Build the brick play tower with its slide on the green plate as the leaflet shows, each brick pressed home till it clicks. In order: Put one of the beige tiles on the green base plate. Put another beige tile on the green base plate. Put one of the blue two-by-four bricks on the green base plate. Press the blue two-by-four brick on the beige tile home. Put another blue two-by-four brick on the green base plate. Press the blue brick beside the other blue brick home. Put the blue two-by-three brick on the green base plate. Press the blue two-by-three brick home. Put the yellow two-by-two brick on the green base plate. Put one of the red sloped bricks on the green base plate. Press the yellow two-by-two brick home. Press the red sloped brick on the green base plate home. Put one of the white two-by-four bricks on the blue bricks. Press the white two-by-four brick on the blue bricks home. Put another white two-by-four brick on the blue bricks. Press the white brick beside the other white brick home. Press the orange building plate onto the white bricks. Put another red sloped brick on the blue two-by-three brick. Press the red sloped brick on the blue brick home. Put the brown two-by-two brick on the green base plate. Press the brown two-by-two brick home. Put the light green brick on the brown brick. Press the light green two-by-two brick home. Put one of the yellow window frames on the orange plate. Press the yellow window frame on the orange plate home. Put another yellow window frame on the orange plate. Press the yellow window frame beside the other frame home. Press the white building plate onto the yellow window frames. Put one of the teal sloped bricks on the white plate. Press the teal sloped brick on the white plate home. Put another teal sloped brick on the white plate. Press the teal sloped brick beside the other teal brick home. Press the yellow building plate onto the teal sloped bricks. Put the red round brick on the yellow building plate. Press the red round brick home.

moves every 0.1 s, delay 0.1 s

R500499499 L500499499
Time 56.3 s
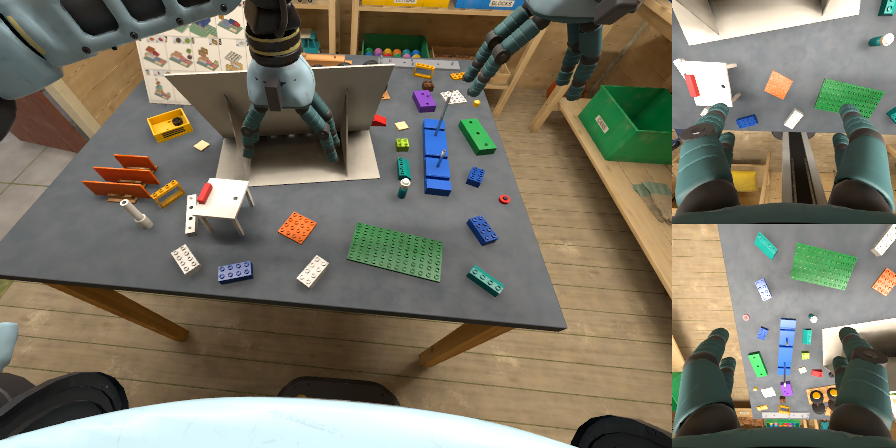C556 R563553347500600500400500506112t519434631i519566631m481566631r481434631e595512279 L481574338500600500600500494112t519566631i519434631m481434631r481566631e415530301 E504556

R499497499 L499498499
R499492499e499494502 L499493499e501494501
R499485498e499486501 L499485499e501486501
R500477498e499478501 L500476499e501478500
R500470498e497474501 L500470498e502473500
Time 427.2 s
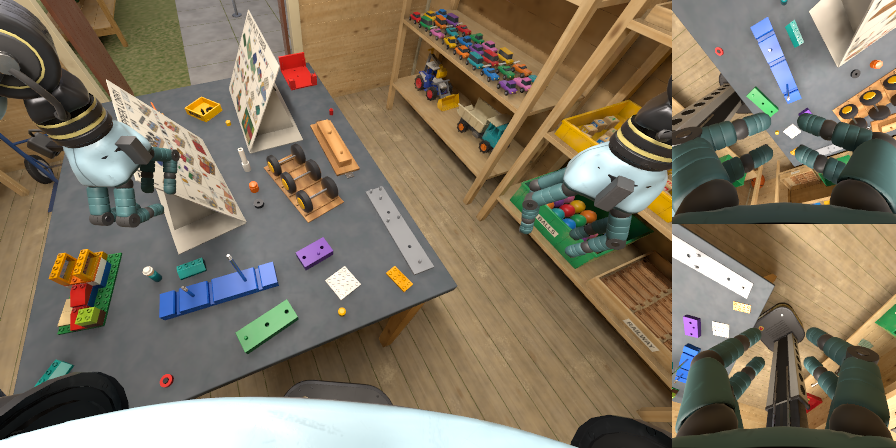C556 R577584306495600493581500441046t519469631i519531631m481531631r481469631e625544250 L432583314508600499511500599022t519519609i519481609m481481609r481519609e376554264 E504556

B518483509
B514487507
B510491505
B506495502
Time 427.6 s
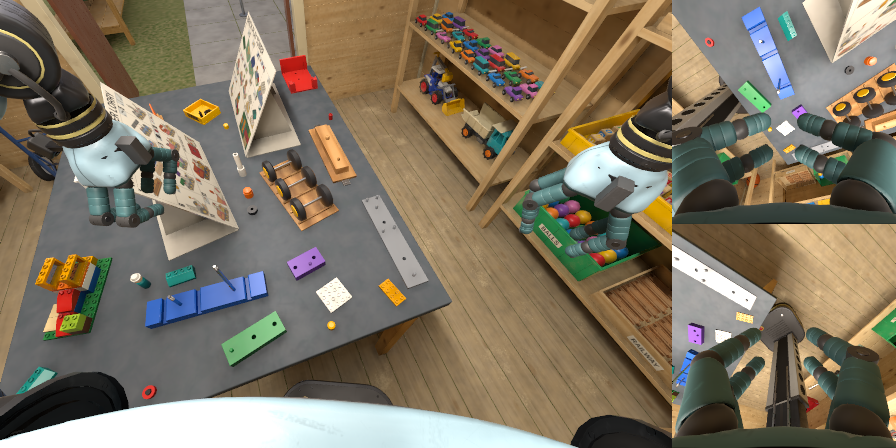C556 R577584306495600493581500441046t519469631i519531631m481531631r481469631e625544250 L432583314508600499511500599022t519519609i519481609m481481609r481519609e376554264 E504556

hold
hold
hold
hold
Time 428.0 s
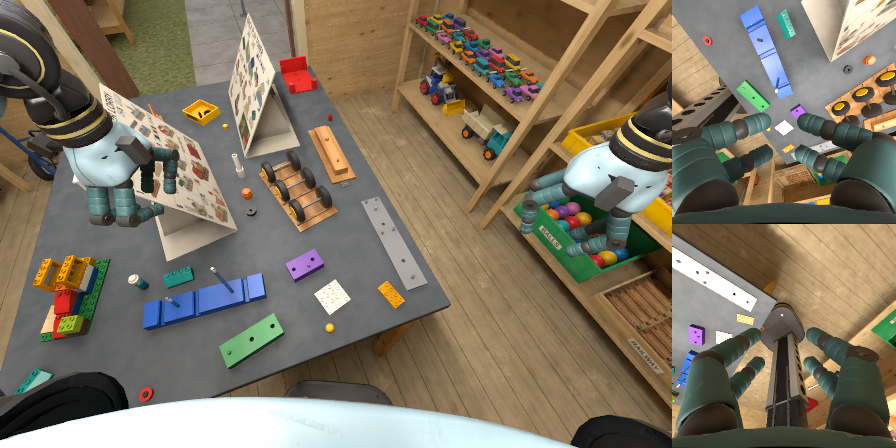C556 R577584306495600494581500441046t519469631i519531631m481531631r481469631e626544250 L432583315508600499511500599022t519519609i519481609m481481609r481519609e377554264 E504556

hold
hold
hold
hold
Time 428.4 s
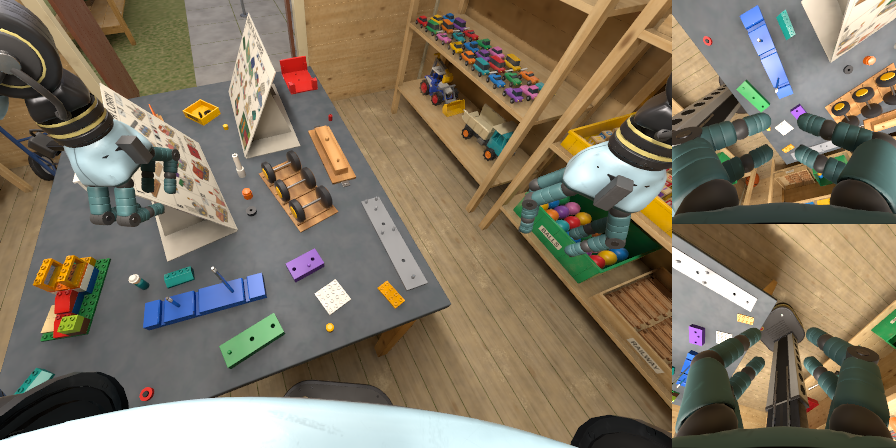C556 R577584307495600493581500441046t519469631i519531631m481531631r481469631e625544250 L432583315508600499511500599022t519519609i519481609m481481609r481519609e377554264 E504556

hold
L509510498500501500500
L519521497500503500500
L530533496500507501500
L537540495500512501500
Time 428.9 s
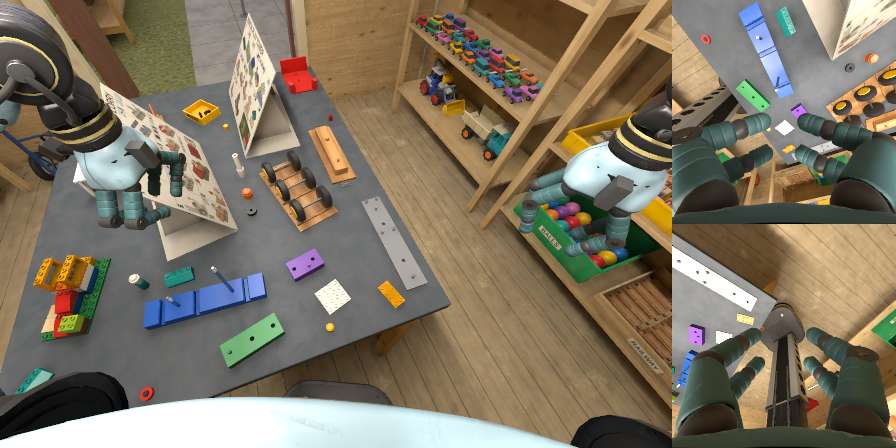C556 R577584307495600494581500441046t519469631i519531631m481531631r481469631e626544251 L436588315508600499512500599022t519519609i519481609m481481609r481519609e378557267 E504556

L543547494501516501500
L547551494501519501500
L550553493501520501500
L551554494501520501500
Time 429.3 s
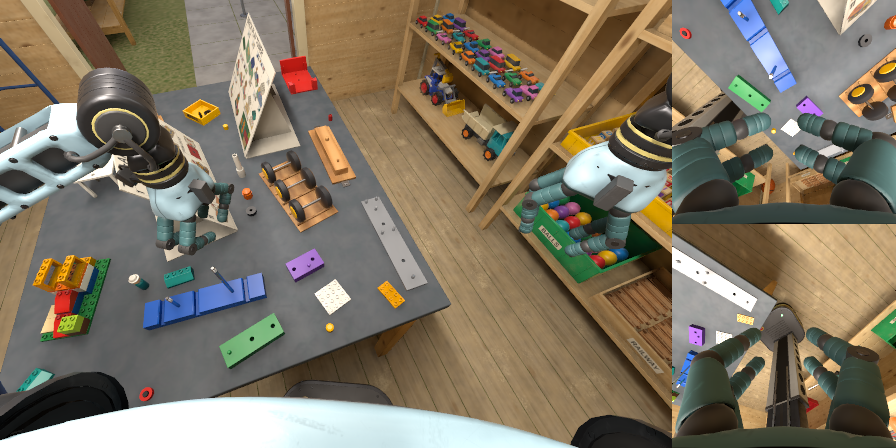C556 R577584307495600494581500441046t519469631i519531631m481531631r481469631e625544250 L450604313505600498531500595022t519519609i519481609m481481609r481519609e385567277 E504556

L550555494502520501500
L550555493502520501500
L550555493502520501500
L550555493502520501500
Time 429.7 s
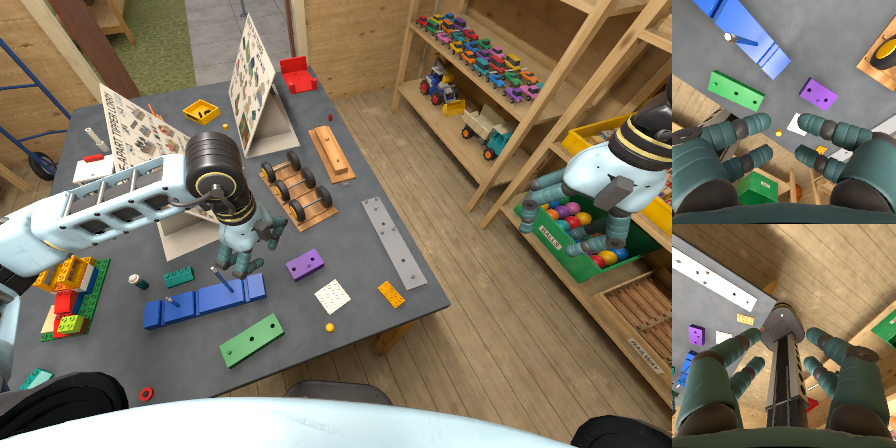C556 R577584306495600494581500441046t519469631i519531631m481531631r481469631e625544250 L467622312503600498552501586022t519519609i519481609m481481609r481519609e397579285 E504556

L550555494502520501500
L549554494502520501500
L546550494502519501500
L540545495502516501500
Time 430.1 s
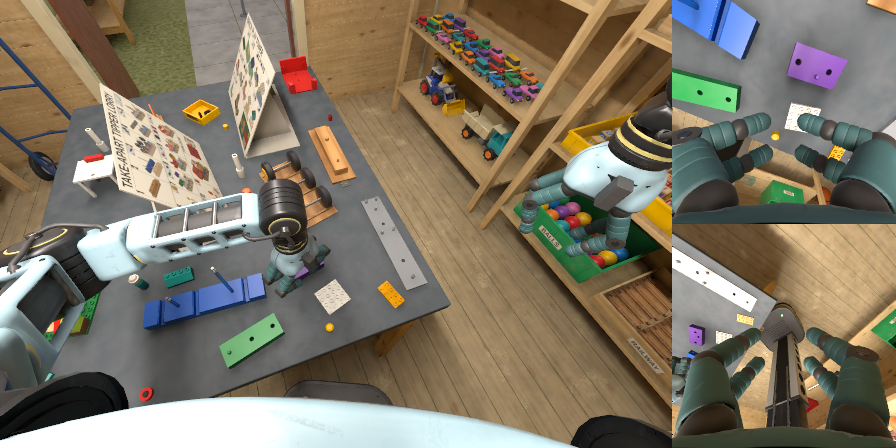C556 R577584306495600494581500441046t519469631i519531631m481531631r481469631e625544250 L484641310500600498570501571022t519519609i519481609m481481609r481519609e412588290 E504556

L533537495502512500500
L526530496502507499500
L515518498
L507509499
